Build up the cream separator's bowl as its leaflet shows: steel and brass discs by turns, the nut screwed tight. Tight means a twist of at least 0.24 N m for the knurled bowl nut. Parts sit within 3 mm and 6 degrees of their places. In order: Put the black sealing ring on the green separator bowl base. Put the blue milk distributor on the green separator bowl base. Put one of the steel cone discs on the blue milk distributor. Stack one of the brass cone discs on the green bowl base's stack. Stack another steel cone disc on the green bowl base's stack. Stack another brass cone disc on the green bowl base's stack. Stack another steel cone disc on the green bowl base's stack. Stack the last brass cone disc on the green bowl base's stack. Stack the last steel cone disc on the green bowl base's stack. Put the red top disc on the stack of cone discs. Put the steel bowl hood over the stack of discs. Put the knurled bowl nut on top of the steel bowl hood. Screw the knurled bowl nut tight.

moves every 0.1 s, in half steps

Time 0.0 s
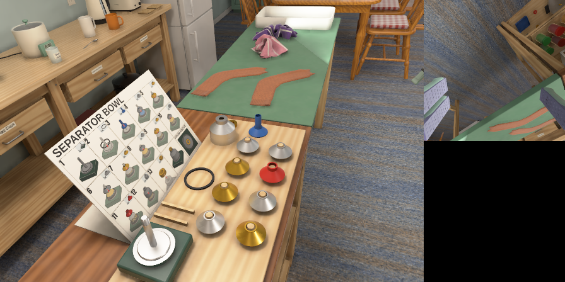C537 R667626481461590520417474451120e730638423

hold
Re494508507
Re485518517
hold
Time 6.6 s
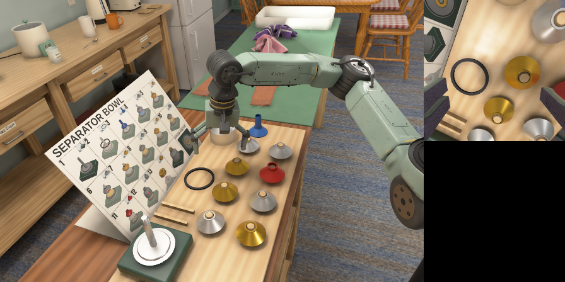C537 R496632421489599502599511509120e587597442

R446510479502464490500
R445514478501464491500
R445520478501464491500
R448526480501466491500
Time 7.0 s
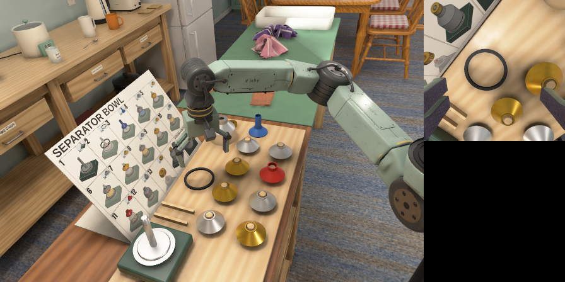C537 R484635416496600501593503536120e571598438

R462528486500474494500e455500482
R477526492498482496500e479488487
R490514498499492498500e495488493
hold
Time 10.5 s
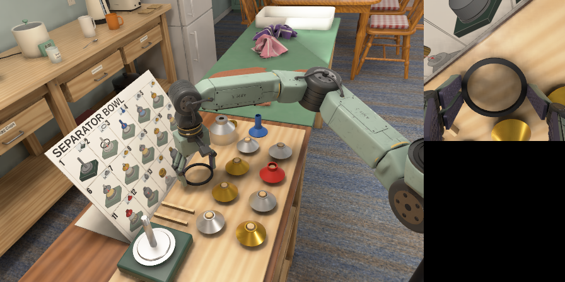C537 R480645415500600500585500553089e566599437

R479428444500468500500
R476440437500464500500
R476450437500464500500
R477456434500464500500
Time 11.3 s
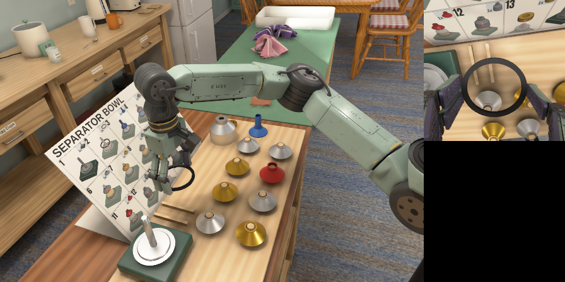C537 R470623388500600500548500588089e549590422

R475468435500464500500
R473470431500464500500
R474474427500466500500
R471476421501466502500
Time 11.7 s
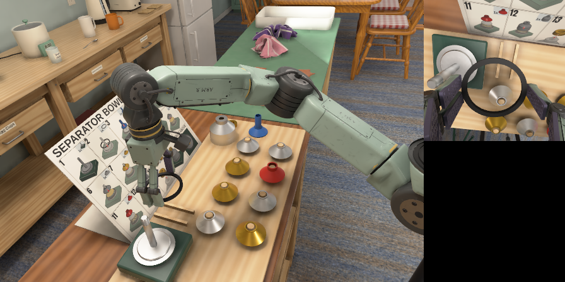C537 R464617374501600500523500597089e539587412

R470482419501466502500
R470488417500468500500
R475496435500478500500
R481500456499486503500
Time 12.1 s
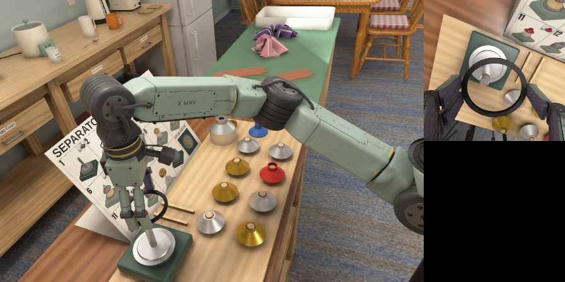C537 R458614357501600501501499600089e531586399

R491500478
R497500493
hold
hold
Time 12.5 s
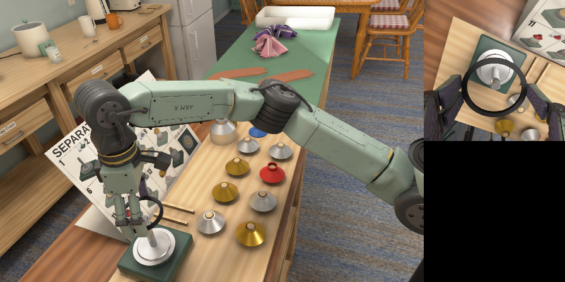C537 R457614355500600500499500600089e530586398

R500516500
R503536501
R501554502
R501562502
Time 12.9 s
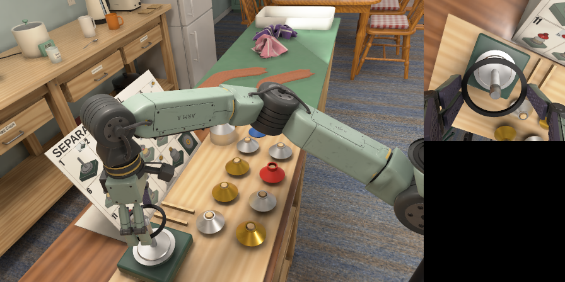C537 R457622355500600500499500600089e530589401

R501566502
R501568502
R503566501
R503560501
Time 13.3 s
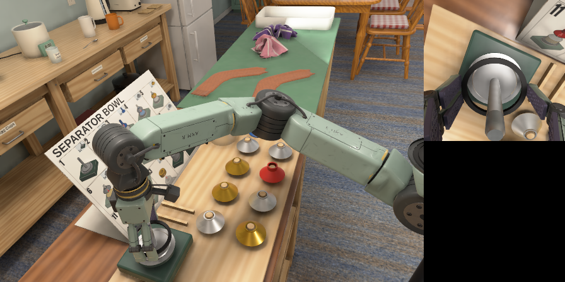C537 R458637355500600500499500600089e530596405

R500546500
R500530500
R500514500
R500504500
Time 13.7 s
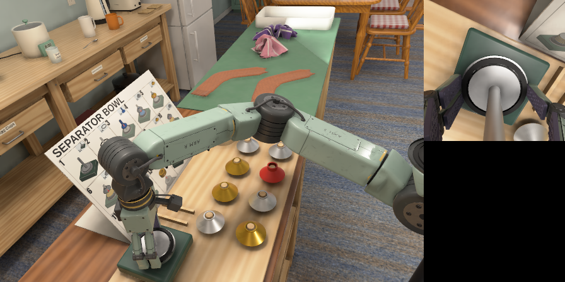C537 R458642355500600500499500600089e530600407

hold
hold
R500500500500500500514
R500500500500500500510
hold
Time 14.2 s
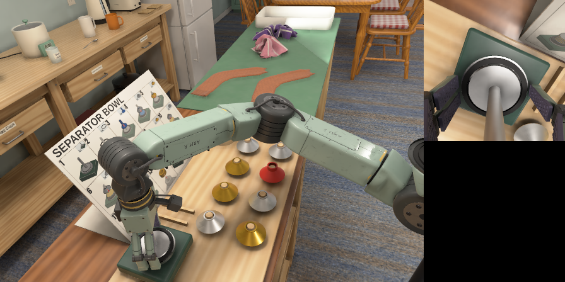C537 R458642355500600500499500600099e530600407

hold
hold
hold
R520492500
R541484505
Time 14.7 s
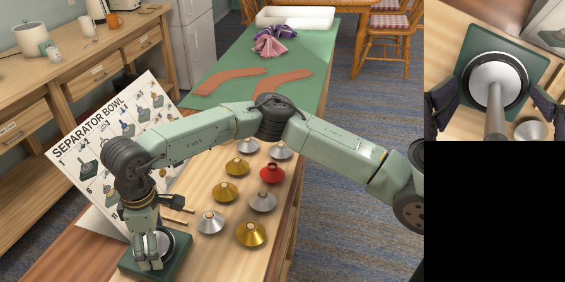C537 R460641355500600500499500600099e530599407

R563476521501506502500
R575476540500510504500
R578478563500516506500
R573482576499518507500
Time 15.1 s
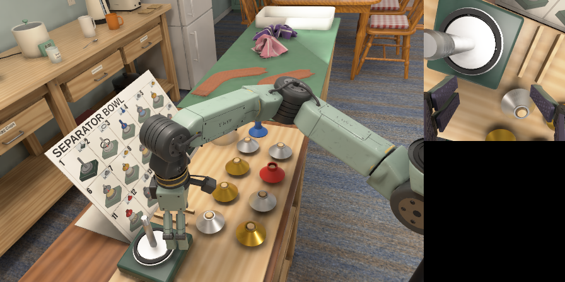C537 R476636365495600501507499600099e543597420

R565488583499522507500
R561490589501524508500
R559492590501524508500
R560492592502526510500
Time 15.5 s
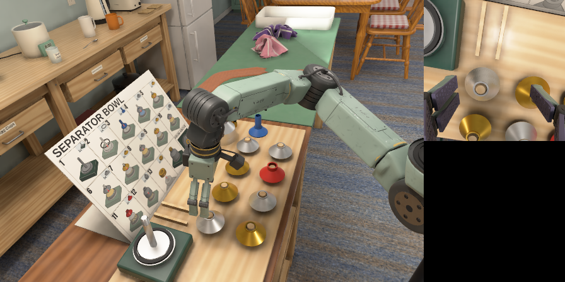C537 R489634383488599503524501597099e563597434

R558494591504528509500
R558494593504528509500
R558492593505528511500
R558492593506530510500
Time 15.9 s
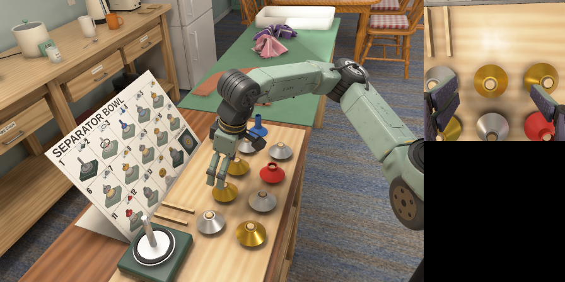C537 R501633403480598509544501590099e585598442

R558494591508530510500
R559494588508530510500
R559494590508530510500
R560494592508530510500
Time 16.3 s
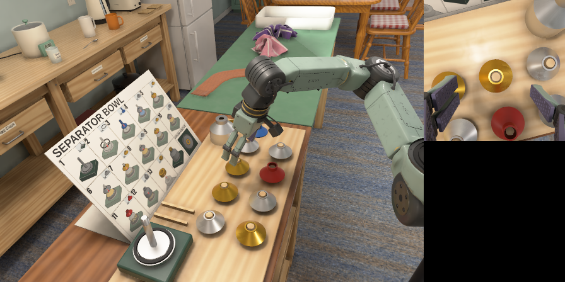C537 R514632422476595519563500578099e605600444

R560494592508528510500
R559492590508528510500
R558494591509526507500
R558494593511526506500
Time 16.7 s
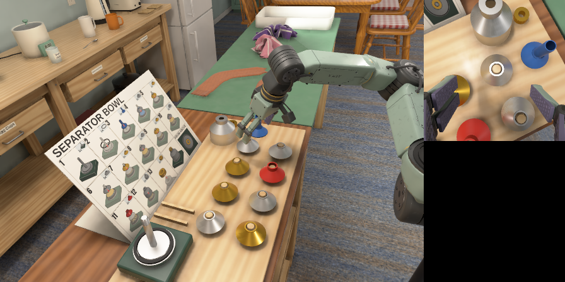C537 R526630442474592530577501564099e624603442

R557494589509522505500
R555494583508520503500
R540496565505514502500
R528498547505510502500
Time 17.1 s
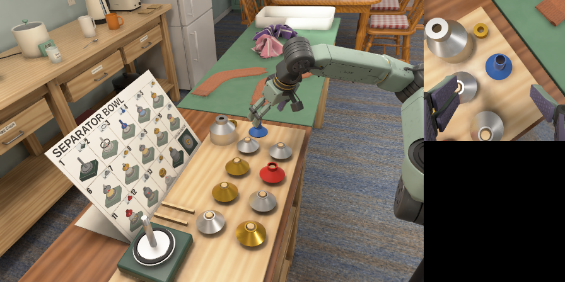C537 R536629458476590537584500554099e635605439

R515500524
hold
hold
hold
R491506510500500500460
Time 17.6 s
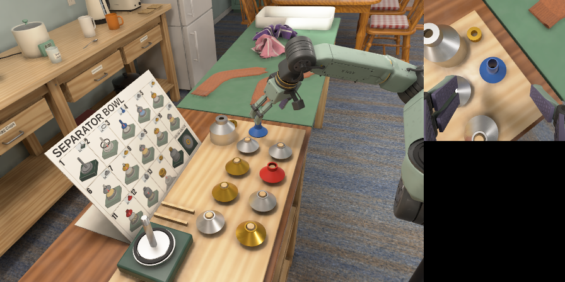C537 R537629460476589538585500553099e637606438

R481512523500500500460
R472526536500500500460
R469538541500500500460
R475544534500500500460
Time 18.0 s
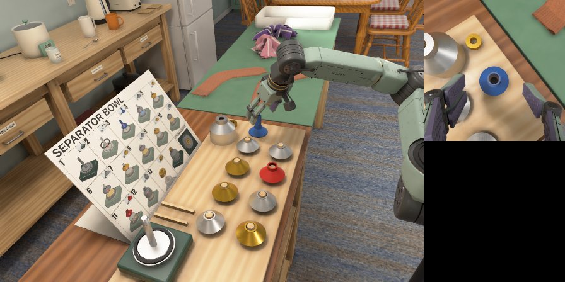C537 R532634466476589538585500553077e633608440

R484544524
R490538513
R496526506
R499514503
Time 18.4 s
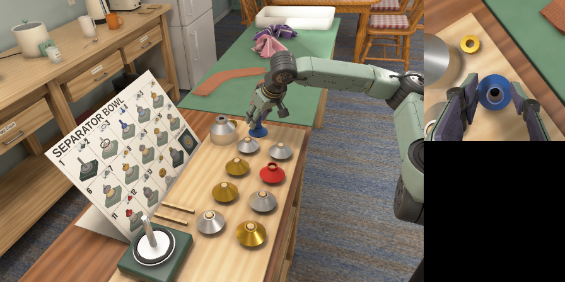C537 R530642470476589538585500553046e631612441

R500504500
hold
hold
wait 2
R502500499500500500464
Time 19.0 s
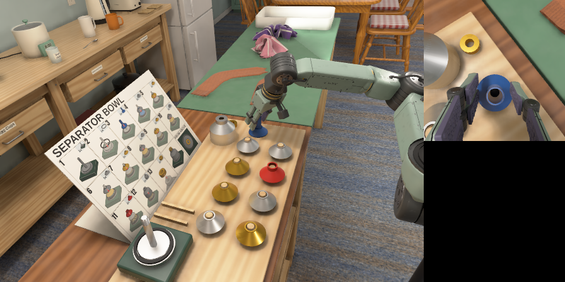C537 R530643470476589538585500553045e632612441

hold
R502500499
hold
hold
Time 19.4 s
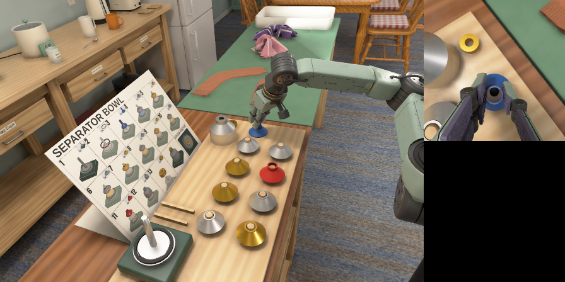C537 R530643470476589538585500553021e632612441

hold
hold
hold
R499480498500498500500
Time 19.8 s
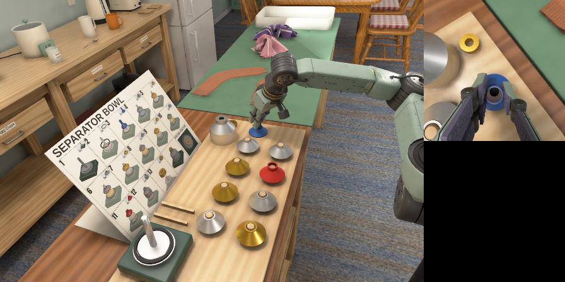C537 R530642470476589538585500553021e632612441

R496458491
R483442470500494500500e482476503
R468438449500488500500
R453448429500482500500
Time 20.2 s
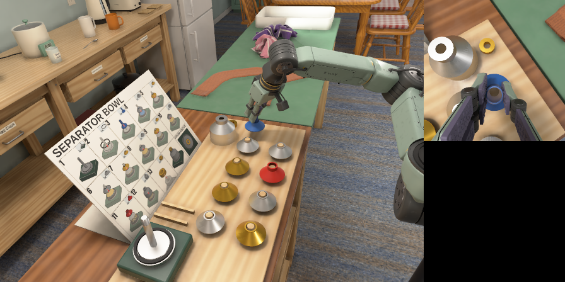C537 R525630462474589537581500559021e628607442

R446462418500482500500
R445472415500480500500
R444476413500478500500
R444478413500476500500
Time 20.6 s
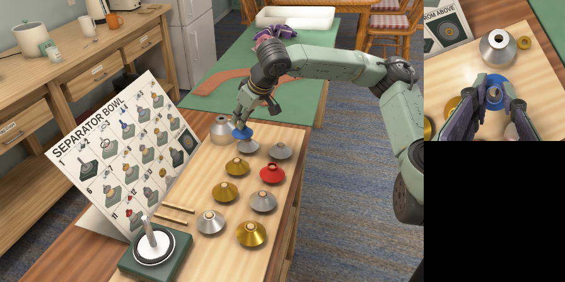C537 R514624443469589533571499570021e618600443

R443478411498476501500
R443478411498476501500
R442476409498474501500
R442476409500472500500
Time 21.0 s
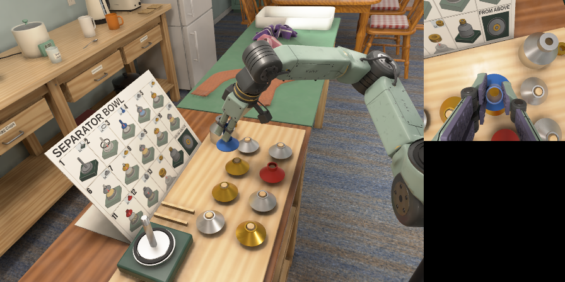C537 R502619424463589526557500582021e604595443

R443476411500472500500e426486494
R444476413500474500500
R443476411498474501500
R442476409499472503500
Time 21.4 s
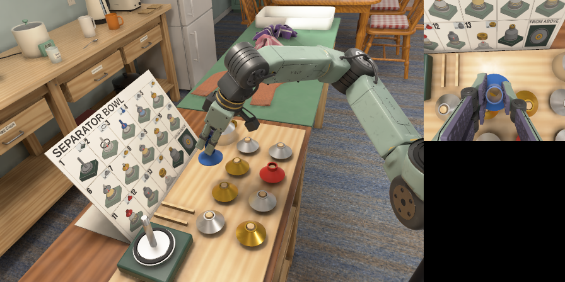C537 R490614405459589518540500592021e588591441

R443478411501472502500
R444478413500474500500
R444478413498476501500
R443478411499476503500
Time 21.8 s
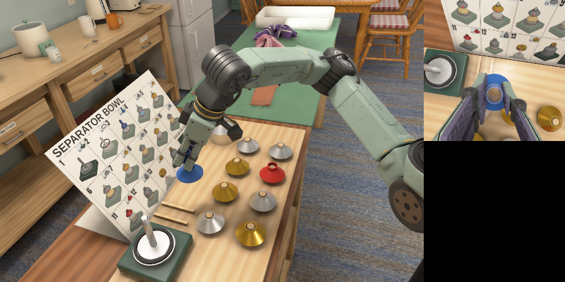C537 R478610387456589510522500597021e572587435

R442478409501476502500
R442480409501478502500
R443482411498480501500e417506452
R447486414498482501500e414520451
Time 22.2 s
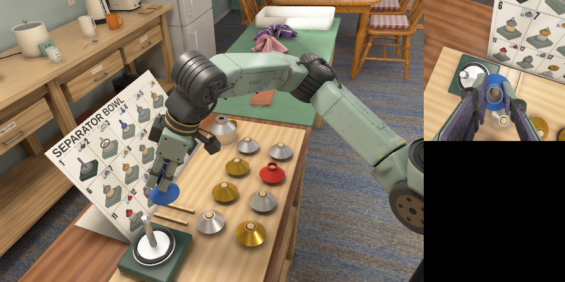C537 R467606370456589504508500600021e555585425

R449492420501484502500e426512448
R458496435501488502500
R471498456
R487498479499496503500
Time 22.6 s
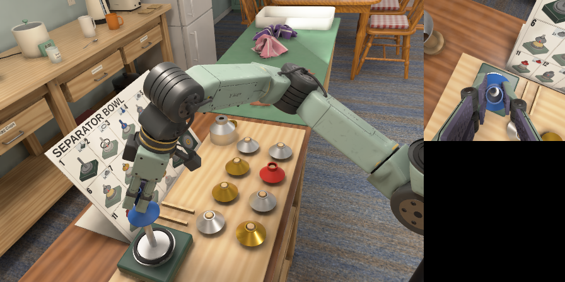C537 R458605355455589500500500600021e543586415

hold
R500500500500500500500
hold
hold
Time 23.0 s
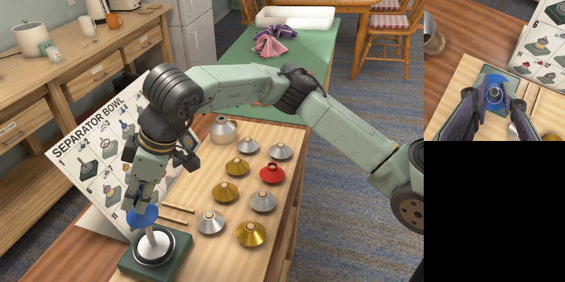C537 R457605355455589500499500600021e543586415

R501516502
R501534502
R500546500
R500546500
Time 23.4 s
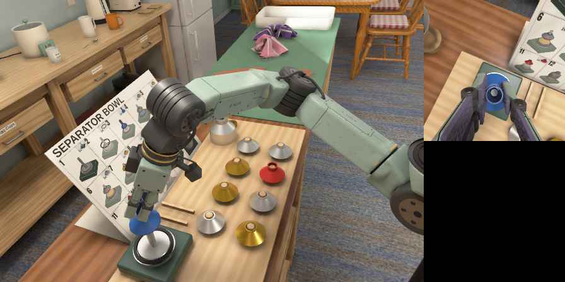C537 R457611355455589500499500600021e543588417

R500552500
R500560500
R500566500
R500564500
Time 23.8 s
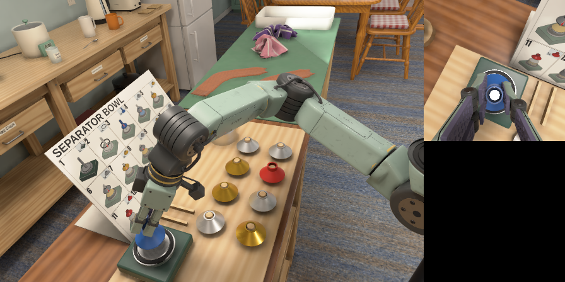C537 R457623355455589500499500600021e543594420

R500550500
R502532499
R502516499
hold
